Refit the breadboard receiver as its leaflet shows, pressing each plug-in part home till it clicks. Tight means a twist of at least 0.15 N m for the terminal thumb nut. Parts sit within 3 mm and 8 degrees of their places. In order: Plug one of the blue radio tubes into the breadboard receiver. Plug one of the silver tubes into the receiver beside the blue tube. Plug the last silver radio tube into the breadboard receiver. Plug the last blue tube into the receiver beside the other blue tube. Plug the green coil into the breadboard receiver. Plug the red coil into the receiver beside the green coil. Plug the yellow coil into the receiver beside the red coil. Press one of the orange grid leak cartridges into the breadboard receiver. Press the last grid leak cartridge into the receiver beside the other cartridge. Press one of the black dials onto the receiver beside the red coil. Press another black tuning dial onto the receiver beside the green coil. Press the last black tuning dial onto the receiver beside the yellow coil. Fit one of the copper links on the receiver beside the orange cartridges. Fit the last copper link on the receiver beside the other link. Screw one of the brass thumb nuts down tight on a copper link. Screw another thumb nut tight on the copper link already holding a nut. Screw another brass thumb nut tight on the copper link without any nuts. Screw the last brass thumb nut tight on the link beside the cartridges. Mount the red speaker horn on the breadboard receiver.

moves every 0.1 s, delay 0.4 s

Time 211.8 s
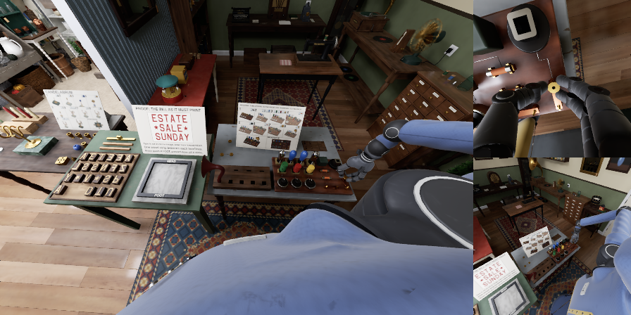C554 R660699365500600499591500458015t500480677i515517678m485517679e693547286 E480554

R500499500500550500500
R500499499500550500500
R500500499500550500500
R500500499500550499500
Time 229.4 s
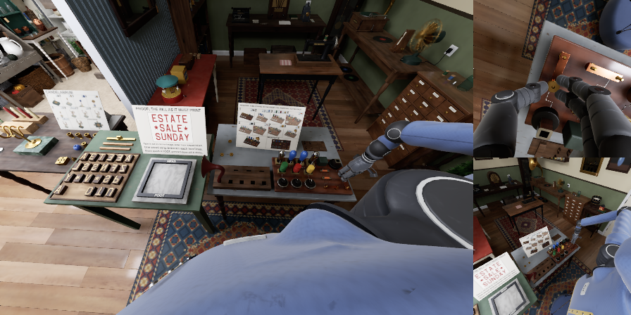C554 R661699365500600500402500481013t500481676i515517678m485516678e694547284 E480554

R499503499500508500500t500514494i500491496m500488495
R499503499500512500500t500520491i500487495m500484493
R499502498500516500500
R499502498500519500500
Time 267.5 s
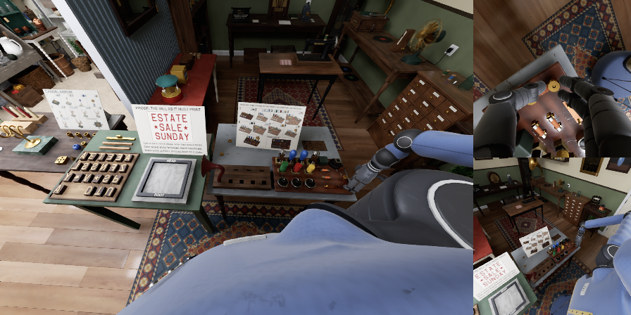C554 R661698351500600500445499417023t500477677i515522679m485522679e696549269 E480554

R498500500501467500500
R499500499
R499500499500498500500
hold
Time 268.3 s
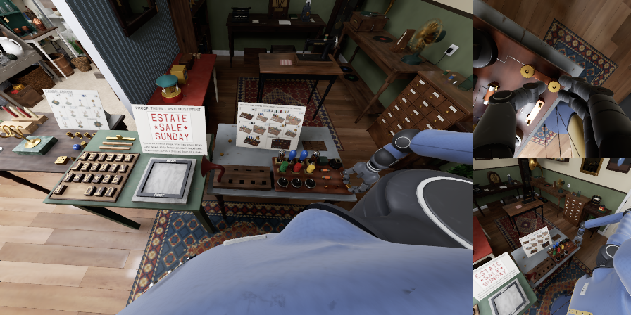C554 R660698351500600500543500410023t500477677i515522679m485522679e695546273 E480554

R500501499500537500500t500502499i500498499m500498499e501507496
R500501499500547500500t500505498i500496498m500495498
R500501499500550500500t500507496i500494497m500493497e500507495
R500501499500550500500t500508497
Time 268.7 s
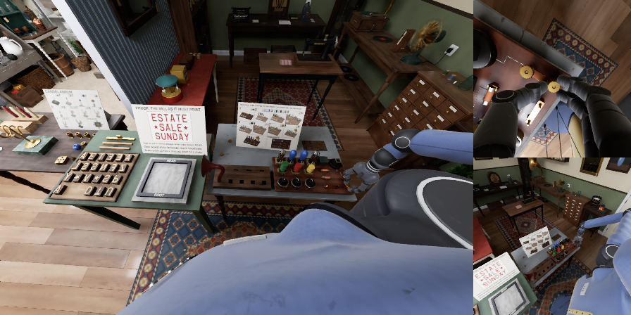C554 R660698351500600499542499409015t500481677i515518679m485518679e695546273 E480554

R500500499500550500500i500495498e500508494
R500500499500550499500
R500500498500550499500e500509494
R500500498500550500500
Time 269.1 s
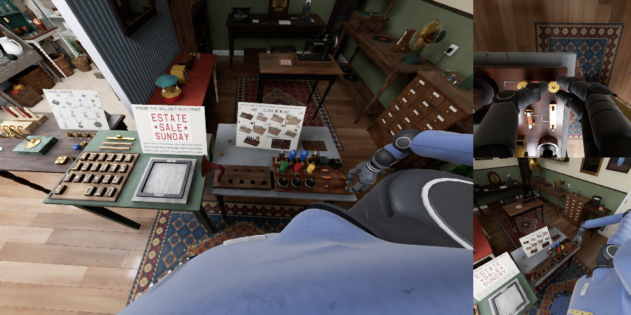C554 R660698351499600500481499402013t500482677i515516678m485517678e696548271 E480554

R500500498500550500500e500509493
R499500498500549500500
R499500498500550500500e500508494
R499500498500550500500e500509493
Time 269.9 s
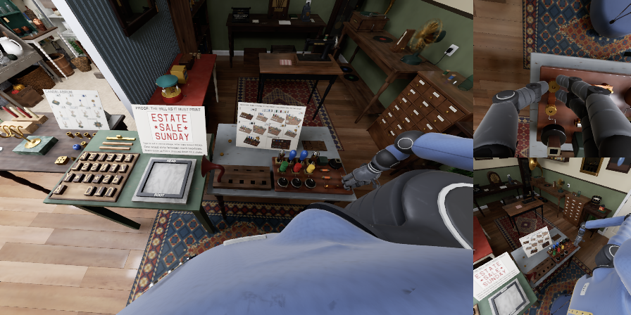C554 R661698351500600500400500510013t500482677i515516678m485517678e696554265 E480554

R499500499500523500500
hold
Rt500506498i500496499m500495499
Rt500507497i500495498m500494498
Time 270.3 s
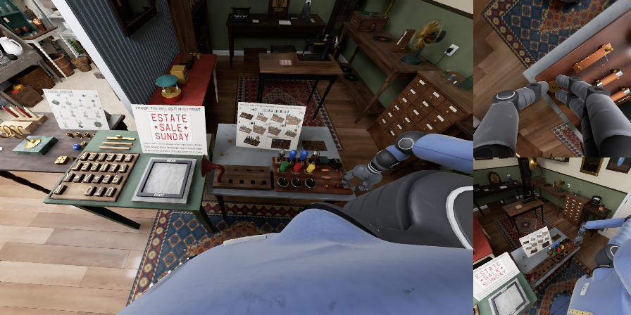C554 R661698350500600500431500572013t500482677i515516678m485517678e696558262 E480554

hold
hold
hold
hold
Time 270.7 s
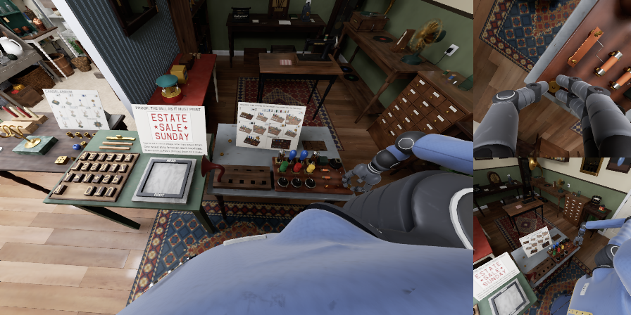C554 R661698350500600500447500585013t500482677i515516678m485518678e696559262 E480554

hold
Rt500503499i500498499m500497499
R499499499500497500500t500499500i500501500m500501500
R499499500500481500500t500498500i500502500m500502500
R500499500500463500500t500497500i500503500m500503500e500494506
R500500501500453500500t500497500i500504500m500504500
R500500501501451500500t500497500i500503500e500492506
R499500501500451500500i500502500e501493505
R499500500500452500500
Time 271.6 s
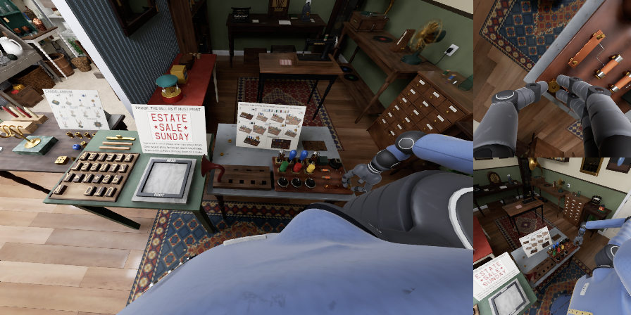C554 R661698350500600500437500578016t500480677i515518678m485519678e696558262 E480554

R499500501500452500500i500501500e500493508
R499500501501451500500
R499500500500451500500e500494506
R498500500500452500500
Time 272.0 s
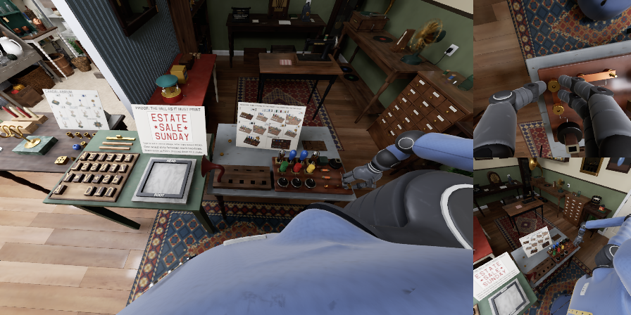C554 R661697351500600500402500519022t500477677i515521678m485522678e696554265 E480554

R498500501501455500500e499493507
R498500500500471500500
R499500499500489500500
hold
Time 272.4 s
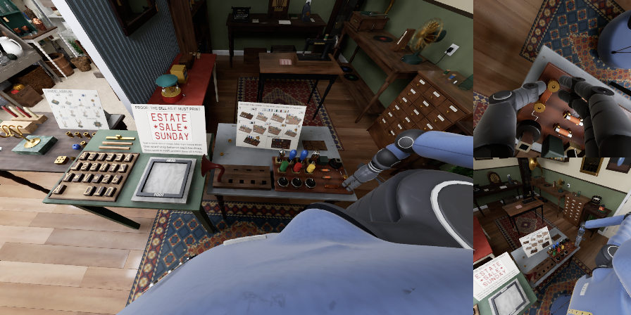C554 R661697351499600500414499449023t500477677i515522678m485522678e696551267 E480554

hold
R499502499500502499500t500504500i500496500m500495500
R499504499500504499500t500505500i500495500m500494500
R500504499500510500500t500505500i500495500
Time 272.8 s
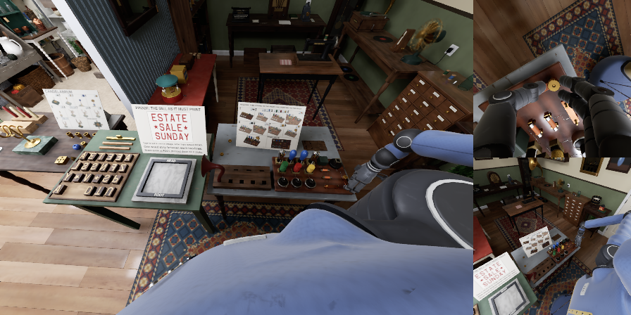C554 R660697351499600500443499418023t500477677i515522678m485522678e696549270 E480554

R500502499500516500500t500501500i500495500m500494500e500506497
R500500498500519500500t500499500i500499500m500498500
R499500499501520500500t500508497i500494498m500494498
R500500499501520500500t500516494i500490496m500489495
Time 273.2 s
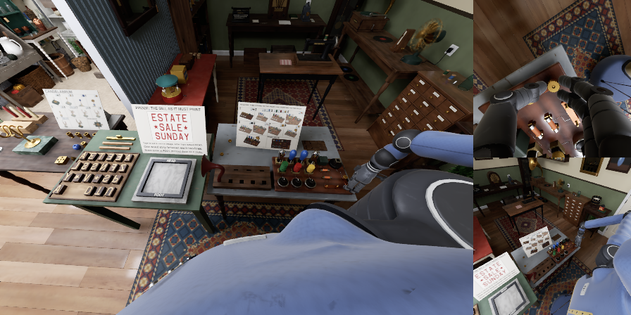C554 R660698351500600500441500419018t500479677i515520678m485519678e696549270 E480554

R500500499500519500500t500521491i500487494m500485493
R499500499500519500500m500485493e500503498
R499500499500520500500t500520491i500486495m500483493
R499499499500520500500i500487495e500504498
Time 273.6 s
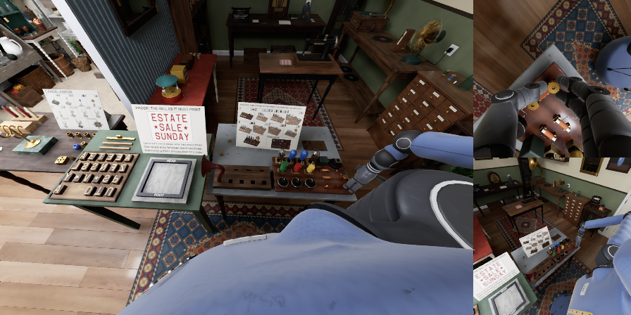C554 R661699351500600500422500437014t500480677i515517678m485517679e696551269 E480554

R499499499500519500500
R499499499500515500500
R499500499500510500500
R499500499500507500500
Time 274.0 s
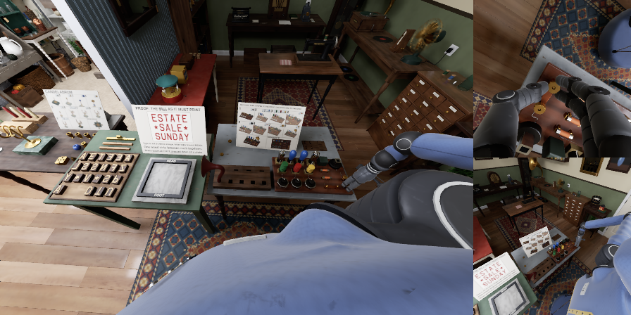C554 R661700351500600500408500462011t500483676i515515677m485516678e696552268 E480554

R499499499500507500500e500503498
R499500499500500500500
hold
hold
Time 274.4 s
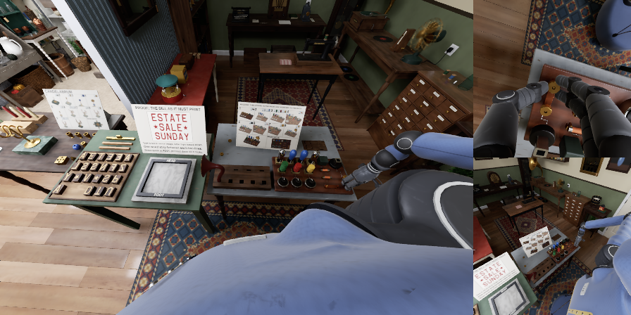C554 R661699351500600500402500482011t500483676i515515677m485516678e696552267 E480554

hold
hold
R499499499500497500500t500517492i500489495m500486494
R499499499500494500500t500507497i500495498m500494498
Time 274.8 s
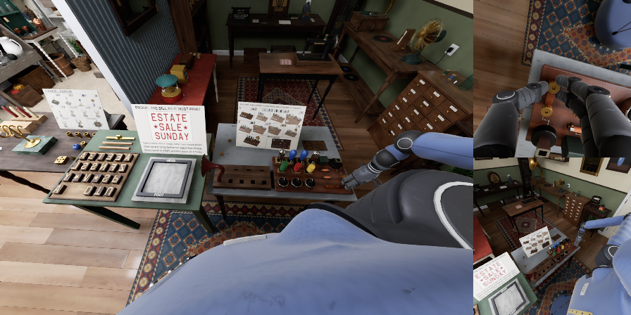C554 R661698351499600500401500484011t500483676i515515677m485516678e696552267 E480554

R499498499500492500500t500499500i500501500m500501500
R499496499500493500500t500498500i500502500m500502500
R499490499500496500500t500497500i500503500m500503500
R498483500t500497500i500504500m500504500
R492482505t500490500i500510500m500511500
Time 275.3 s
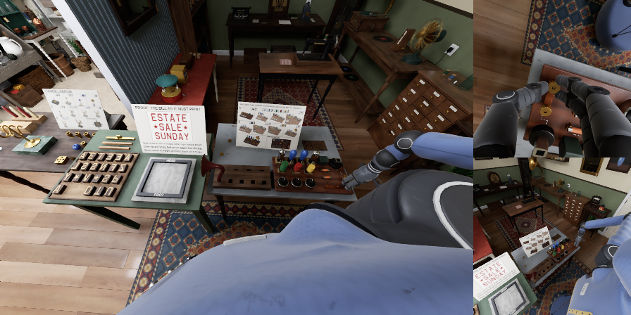C554 R661698351499600500402499479011t500482676i515516677m485516678e696552267 E480554

R483482512t500483500i500518500m500518500
R469478522t500483500i500517500m500517500e499504521
R458473530t500489500e498505531
R449471533i500506500e496503542
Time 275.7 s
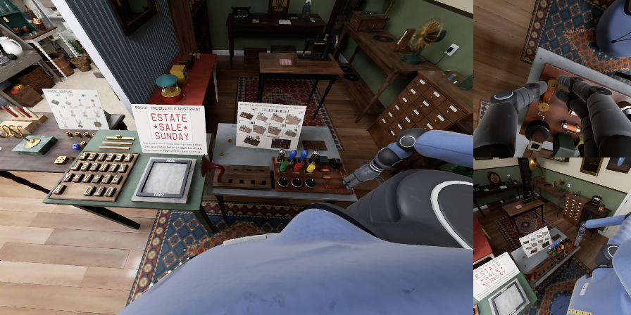C554 R661694351499600500404499472018t500479677i515519678m485519678e696550265 E480554

R447473531e494501547
R445475530e491501552
R444477529500499500500
R442479528500497500500
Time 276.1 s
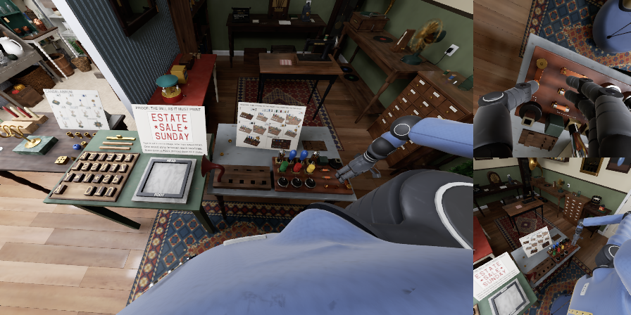C554 R649685359499600501404499473053t500461677i515536678m485537678e695552273 E480554

R441481527500495500500
R440483527500490500500
R439486526500485500500
R438488525500483500500
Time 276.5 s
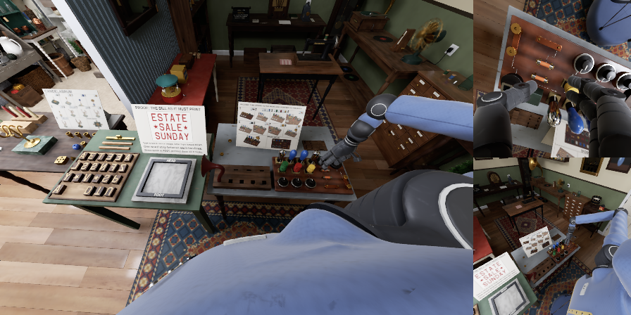C554 R626674372500600501404500472056t500460677i515538678m485539678e692551294 E480554

R437490525500481500500e467494561
R438491524500480500500e464492560
R437493524500479500500e460491558
R438496523500478500500
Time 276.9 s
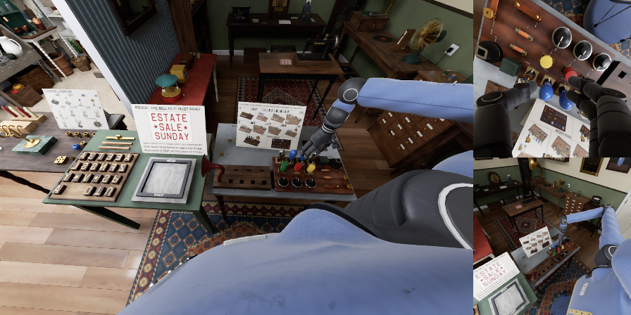C554 R601666383500600501409500459056t500460677i515538678m485539678e682550320 E480554

R437497524500478501500
R437500523500478501500
R437502523501479500500e449497546
R438504523501479500500e446496543
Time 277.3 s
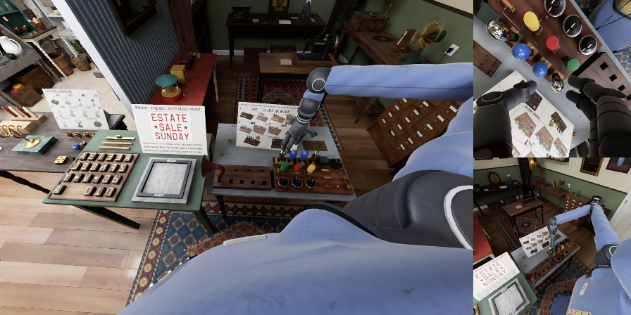C554 R575663394500600500424500435056t500460677i515538678m485539678e666548346 E480554

R437505525501479501500e445499538
R438509525500480501500e444502536
R440511526501482500500
R440513529501484501500
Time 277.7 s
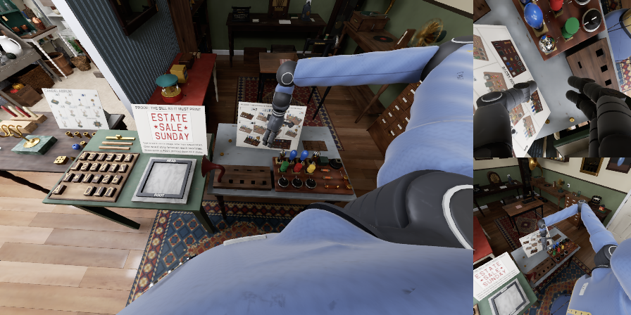C554 R548663404500600500449500414056t500460677i515538678m485539678e644546368 E480554

R444520529501486501500
R447521533501491501500e443509522
R452525536
R461533539
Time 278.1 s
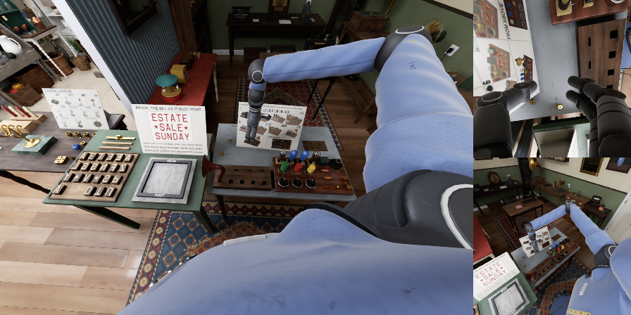C554 R522667415500600500477500403056t500460677i515538678m485539678e619547384 E480554

R472539538502501500500
R485543530
R494543521
R501537510
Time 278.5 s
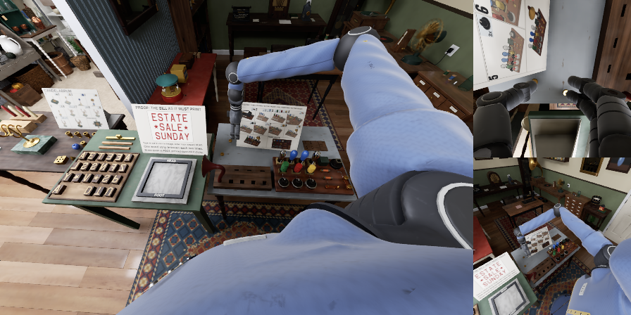C554 R499675429500600499491499400056t500460677i515538678m485539678e594551394 E480554

R502530503
R502522500e496511499
R501514499
R501507499
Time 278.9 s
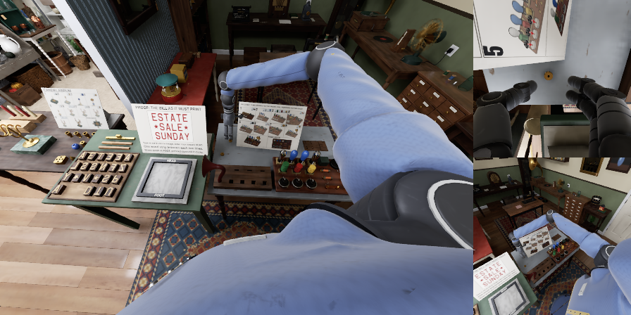C554 R491693442500600499490499400056t500460677i515538678m485539678e578561396 E480554

R500504499
hold
hold
hold
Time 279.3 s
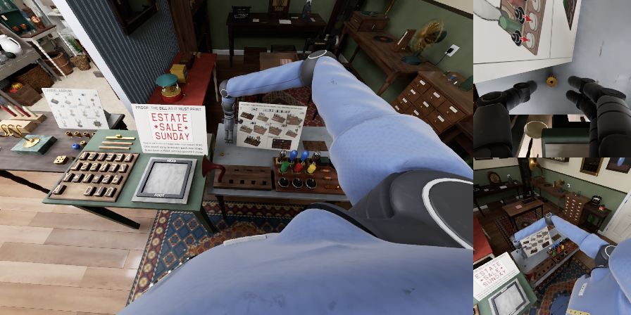C554 R491702443500600500490500400056t500460677i515538678m485539678e575567396 E480554

hold
R500500499
hold
R501500498
hold
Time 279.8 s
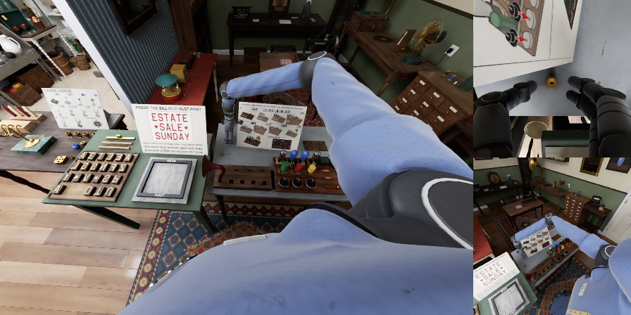C554 R491703443500600500490500401056t500460677i515538678m485539678e576567396 E480554

R500499499
hold
R499500499t500504500i500496500m500495500
R498502500t500505500i500495500m500494500
R498504501t500505500
R498505501t500505500i500495500m500494500
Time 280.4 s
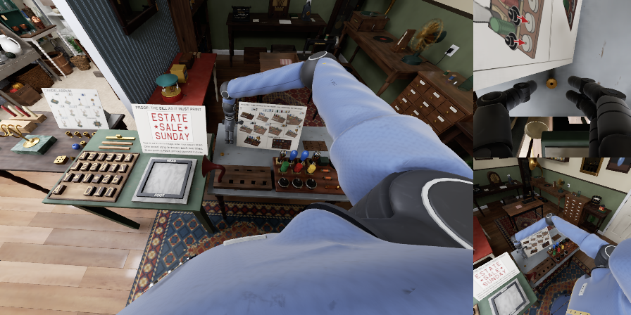C554 R491703443500600500490500401056t500460677i515538678m485539678e576567396 E480554

R499505500t500505500i500495500m500494500
R500505499t500505500m500494500
R500505498t500505500i500496500m500494500
R499505498t500505500i500496500m500494500
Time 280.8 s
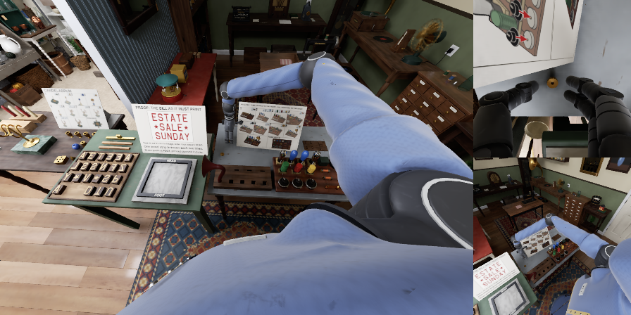C554 R491704443500600500490500401047t500464677i515534678m485534678e575568396 E480554

R499505499t500505500i500496500m500494500
R500505499t500505500i500496501m500494500
R500505499t500505500i500496501m500494500
R499506499t500505500i500495500m500494500
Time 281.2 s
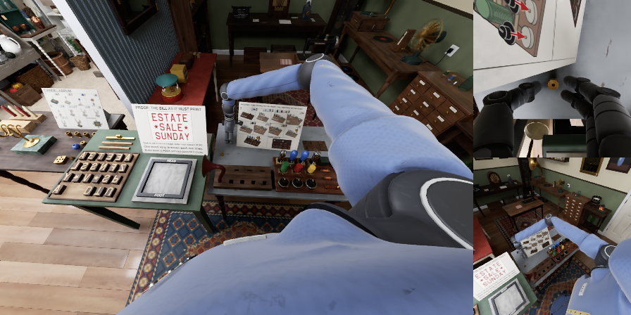C554 R491706444500600500490500401036t500470677i515530678m485527678e575569396 E480554

R499506498t500505500i500494500m500494500
R499505498t500505500i500494500m500494500
R500500499t500500499i500494500m500499500
R500500499t500499500i500494500
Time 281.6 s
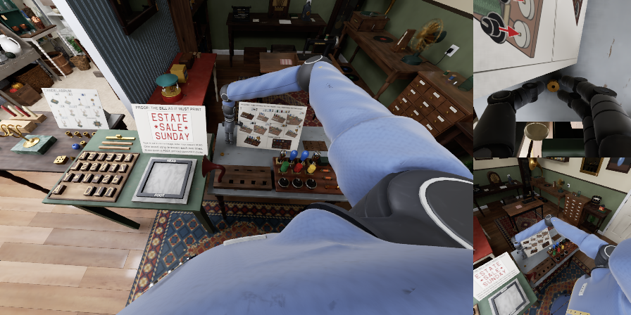C554 R491708444500600500490500401024t500476677i515525679m485520678e574570396 E480554

Ri500494499
Rt500501500i500499499m500498499
Rt500504499i500499499m500496499
hold
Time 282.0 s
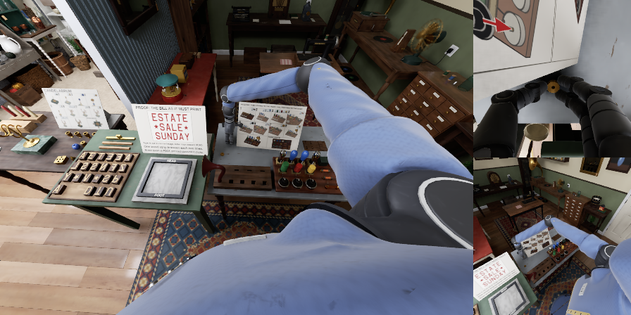C554 R491710444500600500490500401015t500480677i515519679m485516679e574571396 E480554

Ri500498499
Rt500507497i500495498m500495498
Rt500509497i500494498m500493498
Rt500507498i500495499m500494498
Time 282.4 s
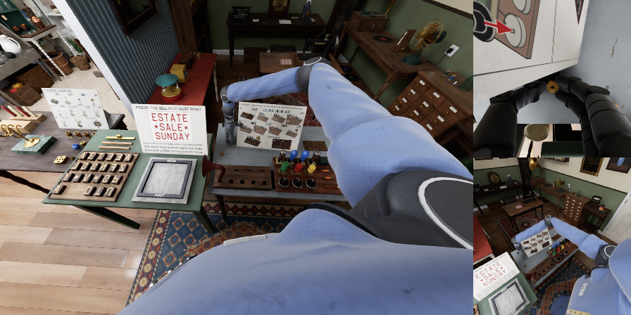C554 R491710444500600500490500401015t500479677i515516678m485516678e574571395 E480554

Rt500506498
hold
hold
R499493498
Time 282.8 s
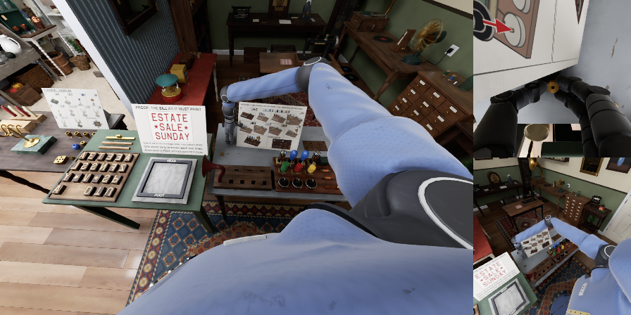C554 R491710444500600500490500401013t500480676i515516678m485515678e574571395 E480554

R499486495500499500500
R499479483500496500500
R502476469500492500500
R512470457500488500500
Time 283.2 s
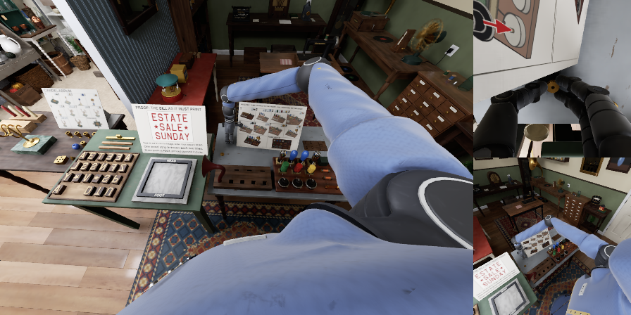C554 R491710444500600500490500401013t500480676i515515678m485515678e574571395 E480554

R523468450500485500500t500507497i500495498
R534470448499483500500t500508497i500494498m500493497e547475491
R542473450498481499500t500509497m500492497
R548476455498480499500
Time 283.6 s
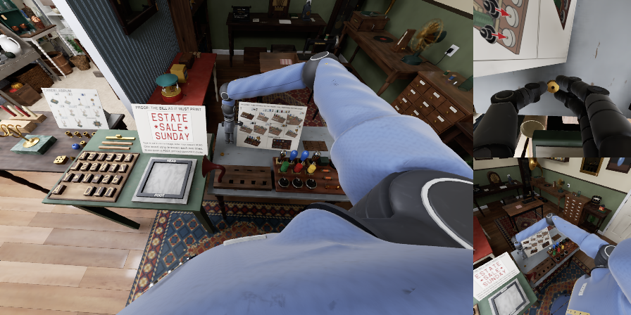C554 R491702437500600501496501400013t500480676i515515678m485515678e579566395 E480554

R552479457498479500500i500493497
R554481459499478500500e558482475
R556483461499478499500
R557485463499477499500
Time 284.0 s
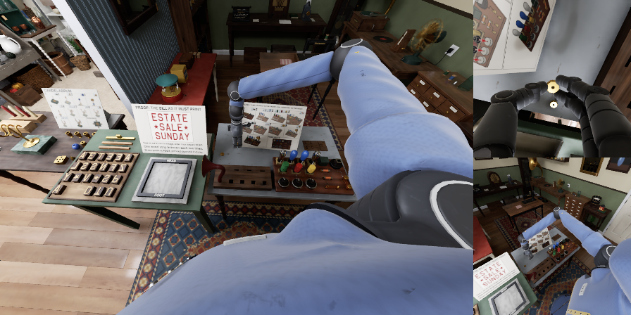C554 R504689417499600501520502402012t500481676i515515678m485515678e599556392 E480554

R560488465498477499500
R562489466498477499500
R561490467499477499500e559495452
R560492469499477500500e557497448
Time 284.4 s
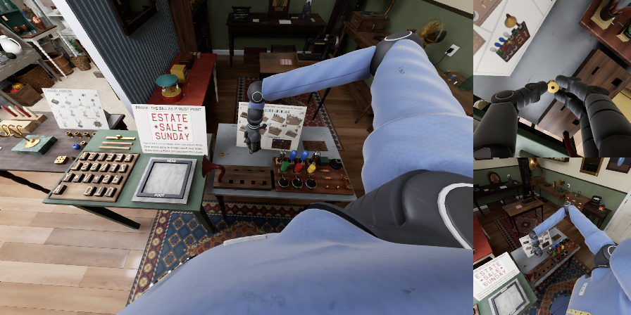C554 R527681400499600501549502413012t500481676i515515678m485515678e624549382 E480554

R559494470499478500500e555498443
R558494472499479499500
R558495473500479499500
R558498474500480499500
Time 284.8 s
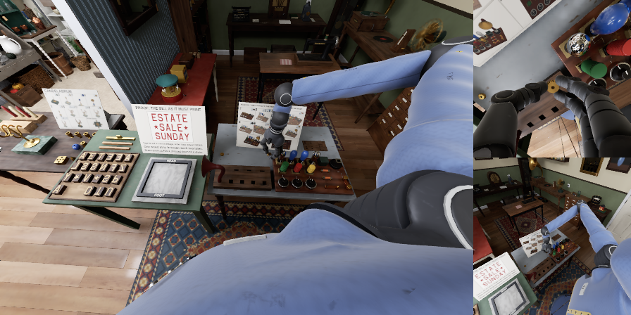C554 R552675387499600501576501435012t500481676i515515678m485515678e649547364 E480554

R557499474499481499500
R558500475499481499500
R559501475500481500500
R561503475500482500500e528514420
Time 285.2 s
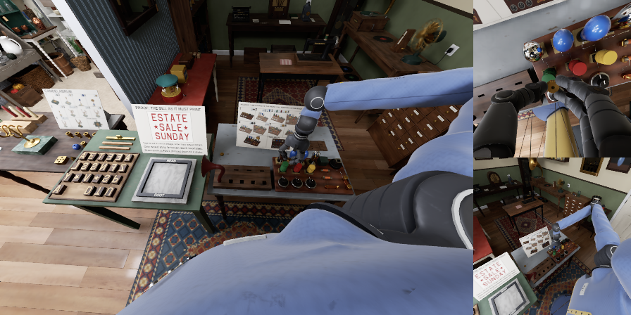C554 R578673376499600500592501462012t500481676i515515678m485515678e671548339 E480554

R563506474500483499500e522514422
R562509475500484499500i500495498e516511427
R561513475500485499500e510508434
R556519478500488499500e507505443
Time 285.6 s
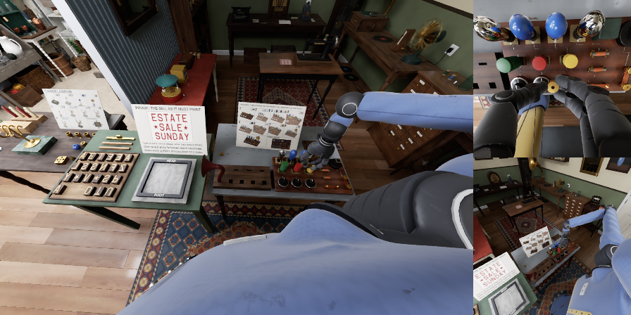C554 R603672366499600500599501489012t500481676i515515678m485515678e687552309 E480554

R546525481e504503457
R533528486e502498476
R518529493e501489499
R506525498e500490510
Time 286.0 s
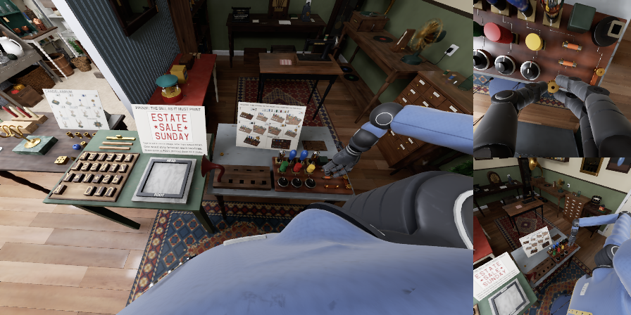C554 R629676356499600499599501513012t500481676i515515678m485515678e695557278 E480554

R500518499e500494509
R499510500e500498504
R499505499e500501501
R499502499
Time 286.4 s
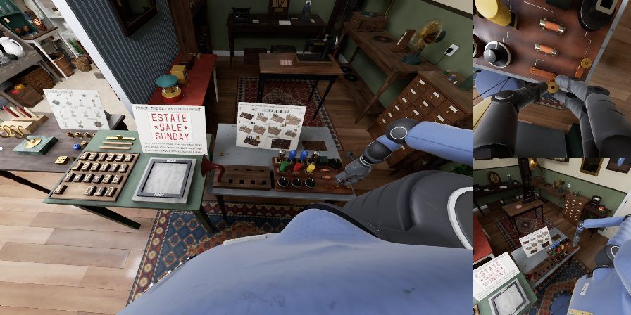C554 R644687351499600499598501518012t500481676i515515678m485515678e695556268 E480554

R499501499
hold
hold
hold
